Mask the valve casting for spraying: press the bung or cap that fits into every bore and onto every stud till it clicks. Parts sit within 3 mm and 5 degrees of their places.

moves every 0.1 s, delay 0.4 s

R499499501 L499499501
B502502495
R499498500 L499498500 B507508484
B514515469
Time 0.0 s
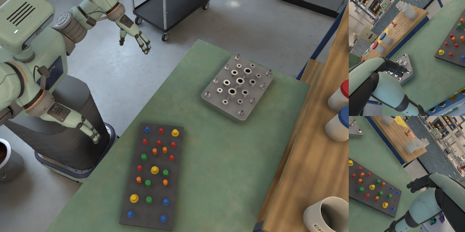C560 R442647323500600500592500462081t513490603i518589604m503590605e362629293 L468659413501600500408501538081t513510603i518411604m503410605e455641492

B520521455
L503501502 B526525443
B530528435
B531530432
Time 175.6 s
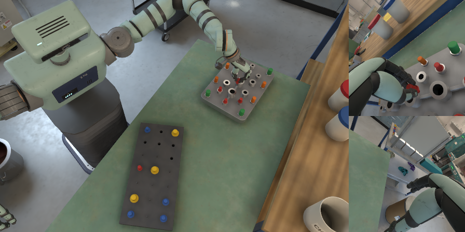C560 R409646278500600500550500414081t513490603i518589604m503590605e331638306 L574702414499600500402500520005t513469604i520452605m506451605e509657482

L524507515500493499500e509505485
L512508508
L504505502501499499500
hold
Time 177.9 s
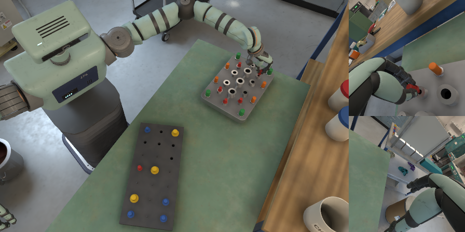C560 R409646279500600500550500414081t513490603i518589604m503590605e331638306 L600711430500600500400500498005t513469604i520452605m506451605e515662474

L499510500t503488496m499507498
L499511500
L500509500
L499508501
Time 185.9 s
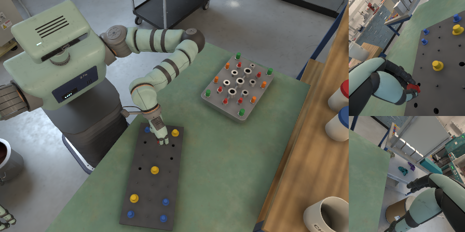C560 R409646278500600500550500414081t513490603i518589604m503590605e331638306 L493702344500600499438501578005t513470604i520451605m505453605e520660423

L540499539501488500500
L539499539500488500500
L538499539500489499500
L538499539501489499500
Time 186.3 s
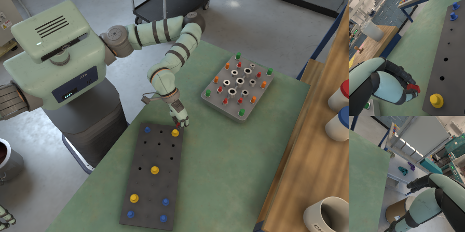C560 R409646278500600500550500414081t513490603i518589604m503590605e331638306 L510702362500600500426500567005t513470604i520451605m505453605e522659445

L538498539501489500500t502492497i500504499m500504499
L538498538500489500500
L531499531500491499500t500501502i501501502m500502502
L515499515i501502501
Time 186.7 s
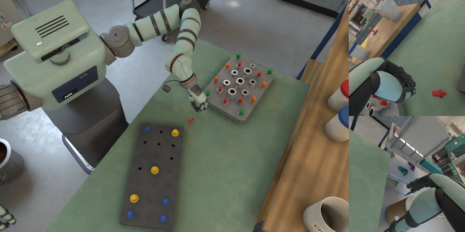C560 R409646278500600500550500414081t513490603i518589604m503590605e331638306 L526702377500600499416500555000t512464603i519455604m505456604e518658464

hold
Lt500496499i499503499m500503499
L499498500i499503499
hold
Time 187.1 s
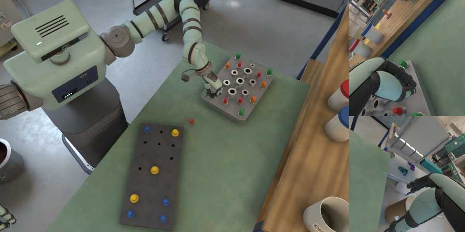C560 R409646279500600500550500414081t513490603i518589604m503590605e331638306 L542702393500600499409500541000t513464604i520455606m505457605e512657477

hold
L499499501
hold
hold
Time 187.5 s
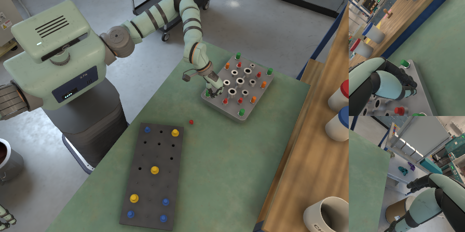C560 R409646278500600500550500414081t513490603i518589604m503590605e331638306 L543702393500600500409500541000t513464605i520457605m506458606e512657478

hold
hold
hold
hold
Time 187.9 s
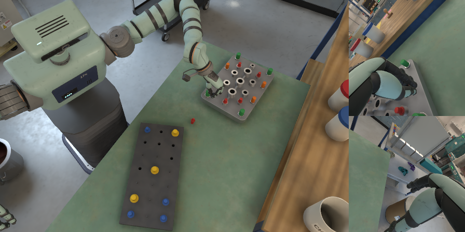C560 R409646278500600500550500414081t513490603i518589604m503590605e331638306 L543703393500600500409500541000t513464605i520457605m506458606e512657478

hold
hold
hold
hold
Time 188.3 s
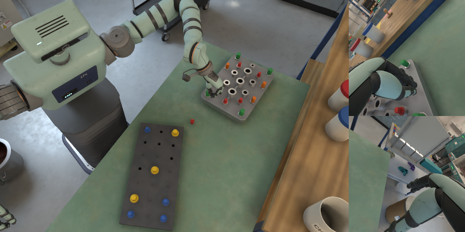C560 R409646278500600500550500414081t513490603i518589604m503590605e331638306 L543703393500600500409500541000t513464605i520457605m506458606e512657478

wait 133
Li499501500
Lt500504501i501493502m499503498
Lt500519503i500477503m498511483
Lt498536501i496463500m499510468
Lt498538499i494463498m500503463
Lt500530496i494474496
Lt501518496i495486496
Lt501508498m501499497
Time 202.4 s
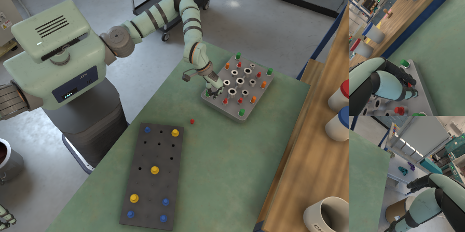C560 R409646278500600500550500414081t513490603i518589604m503590605e331638306 L543703393500600500409500541006t513474607i521445608m504465596e512657478

Lm501498497
L497498499t500495501i499504501
L491496493t500489501i500509501m500499498
L485495486501500499500t500488501i500512501
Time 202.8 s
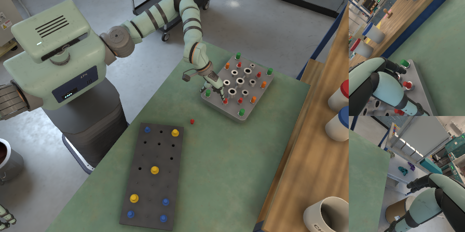C560 R409646278500600500550500414081t513490603i518589604m503590605e331638306 L543703393500600500409500541056t512507604i514413605m505465565e512657478

L479495479507501497500t500488500i500508499
L475494475512503494500t500489499
L474494473515504492500t500489500i500504499
L474494474516504491500t500488500i500509500
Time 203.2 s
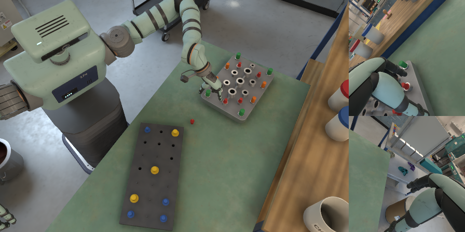C560 R409646279500600500550500414081t513490603i518589604m503590605e331638306 L540702391500600500409500541048t513503605i513421607m506463562e512657477

L473495474516504491500t500489500i500512500
L475499476516504491500t500491500i500511500
L479509480516504491500t500500499i500503500
L484520485516503491500t500502500i500501500
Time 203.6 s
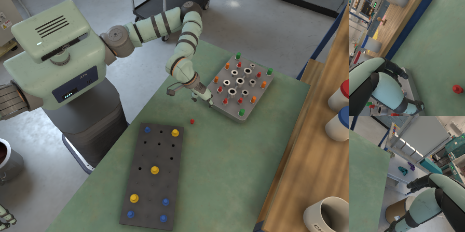C560 R409646278500600500550500414081t513490603i518589604m503590605e331638306 L531700382508599515410501544033t513491604i513427605m505463562e520659460

L490529492516503491500t500498500i500503500
L496531498514504492500t500496500i500507499
L499524501509503495500t500500501i500501500
L499516501504501498500t500499500i500502500
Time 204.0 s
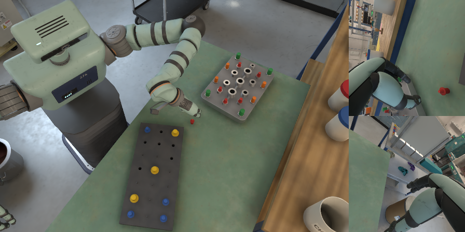C560 R408646278500600500550500414081t513490603i518589604m503590605e331638306 L521703371524588541413501550018t513482604i513439606m505463562e521656435

L499507501i500499500
Lt500498500i500501500
hold
Lt500499500
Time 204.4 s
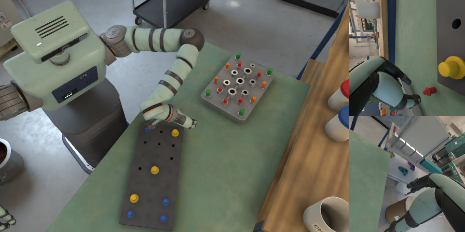C560 R409646278500600500550500414081t513490603i518589604m503590605e331638306 L520714369535576554416500554015t513481605i513442605m505463562e519658422

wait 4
L501502504
L503505506
L504507507
L504509508
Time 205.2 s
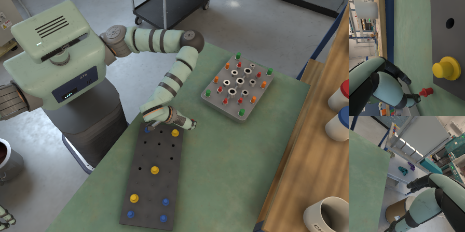C560 R409646278500600500550500414081t513490603i518589604m503590605e331638306 L519716369535576555416500554013t513479605i513442605m505463562e519659421

L504508508
L503507508t500497500i500503500
L502504506t500495500i500505500
L501502503t500495500i500505500
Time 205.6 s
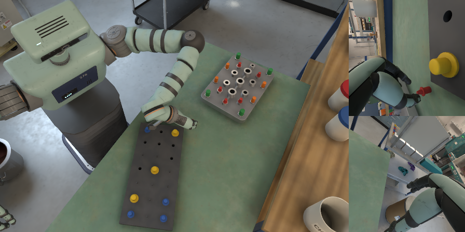C560 R409646278500600500550500414081t513490603i518589604m503590605e331638306 L521718371535576555416500554013t513479605i513442605m505463562e520661422

L501500502t500495500i500506500
L500500502t500495500i501506500
Lt500495500i501506500
Lt500497500i500502500
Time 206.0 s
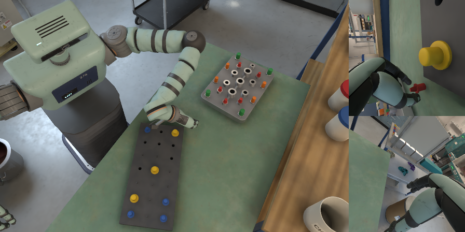C560 R409646278500600500550500414081t513490603i518589604m503590605e331638306 L522722374535576555416500554010t513477605i513444606m505463562e521664425

Lt500495498i500506498
Lt501491497i502511496m500500498
L500499501t501489497i502512496m500500497
Lt501489497i502512496
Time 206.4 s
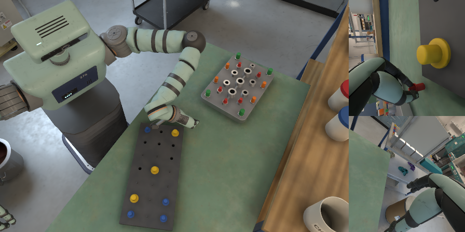C560 R409646278500600500550500414081t513490603i518589604m503590605e331638306 L523722374535576554416500554003t513472605i513450606m505463562e522664426

L500497501m500500497
L499490501m500500497
L499481501t501491497i501509497
L500472502495501504500t501494498i501505498m500500497
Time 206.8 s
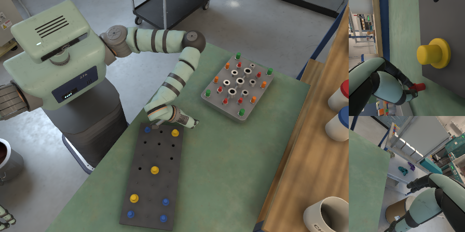C560 R409646278500600500550500414081t513490603i518589604m503590605e331638306 L523722374535576555416500554000t513470604i514453605m505463561e522664425

L500467502490501508500t501495499i501504499e504496527
L501467503487501510500t501495498i501505498
L502469502486501511500t501493498i501507498
L502471496486502511500i501508497m500499499
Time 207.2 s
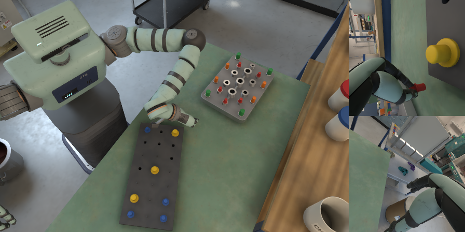C560 R409646278500600500550500414081t513490603i518589604m503590605e331638306 L523720374535576554416500554000t512470604i514453605m505463558e521661426

L502475489485502511500i501506498
L503483482485501511500t501495498i501505498
L504490477486501511500t501493498i501506498
L503495474486502511500t501492498i501507498
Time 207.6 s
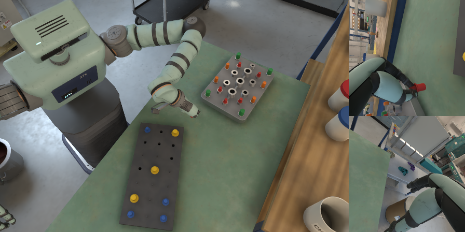C560 R409646278500600500550500414081t513490603i518589604m503590605e331638306 L523705374524589538417498556000t513470604i514453605m505463555e522659439

L503498474485502511500t501491497i501508497m500500499
L503499474484502511500t501490497i501510497
L503500474484501510500t502490496i502511496
L503502474485501511500m500500499
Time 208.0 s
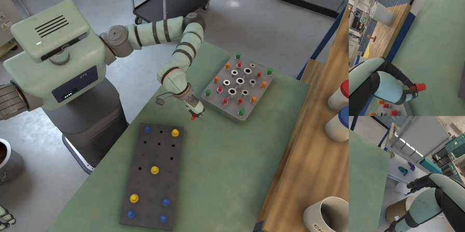C560 R409646278500600500550500414081t513490603i518589604m503590605e331638306 L524698366508598518419496558000t513470604i514453605m505462554e522660444

L503505476485502511500
L503513480485502511500
L502521486485501511500
L502526493484501511500
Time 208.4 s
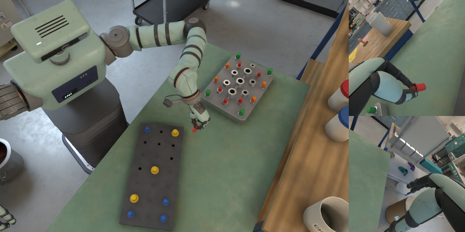C560 R409646278500600500550500414081t513490603i518589604m503590605e331638306 L525697353492600495421497561000t513469604i513453606m505462554e523665443

L502529499484502511500
L501531502485502511500
L500530503486501511500
L500525503490501508500
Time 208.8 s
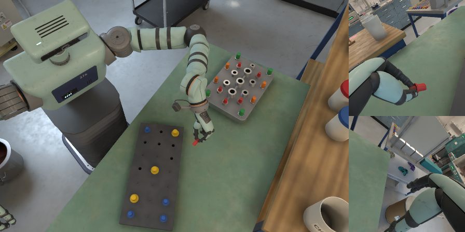C560 R409646278500600500550500414081t513490603i518589604m503590605e331638306 L526703343475593474423497564000t513469604i514453605m505462553e524674444

L499518502495500504500
L499510501t501493498i501507497
L498502500499500500500t501496499i500504498m500500501
hold
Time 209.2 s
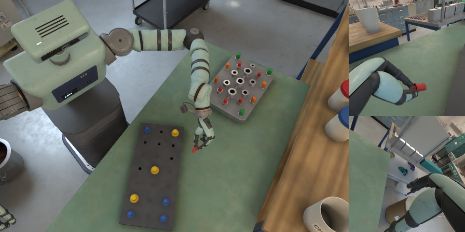C560 R409646278500600500550500414081t513490603i518589604m503590605e331638306 L526715342460580455425499567000t513469604i514453605m505462553e524685452

L499499501m500501502
Lm500501502
L500501501
L499503501
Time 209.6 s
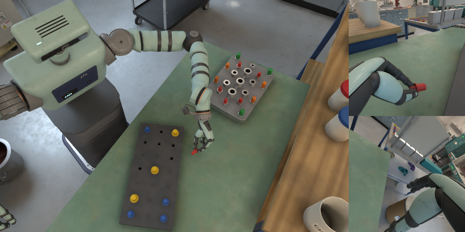C560 R409646278500600500550500414081t513490603i518589604m503590605e331638306 L526720342457576451425500567000t513470604i514453605m505462553e523688454

L499504501
L499504500
L499504500
L499503501
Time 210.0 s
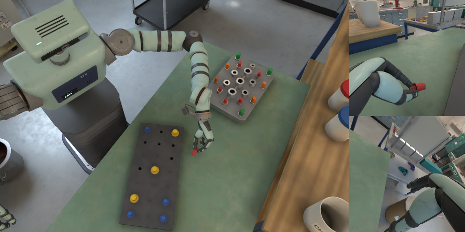C560 R409646278500600500550500414081t513490603i518589604m503590605e331638306 L526721342457576451425500567000t513470604i513453605m506463555e523688454

L500502501
L499502501
L499502501
L499501501
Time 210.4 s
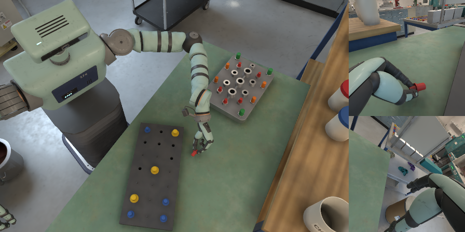C560 R409646278500600500550500414081t513490603i518589604m503590605e331638306 L526724342457576451426500567000t513470604i513453605m506463556e523690454

L499500501
hold
hold
Lt500496499i500503499
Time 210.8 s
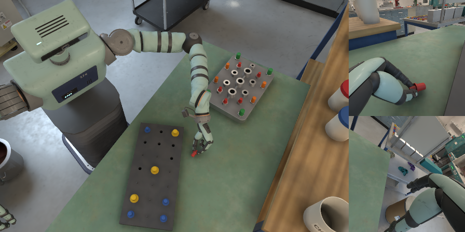C560 R409646278500600500550500414081t513490603i518589604m503590605e331638306 L526725342457576451426500567000t513470604i513453605m506463556e523691454

Lt500499500i500501500
Lt500501500i500499500
Lt500502500i500499500
Lt500502500i500498500
Lt500503500i499497500
Lt500506500i499493500m500500501
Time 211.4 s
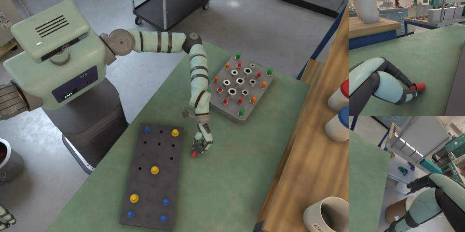C560 R409646278500600500550500414081t513490603i518589604m503590605e331638306 L526726342457576451426500567000t513470604i513452605m506463556e523691454

Lt500509500i499490500m500500504
Lm500500504
Lm500500504
Lm500501503
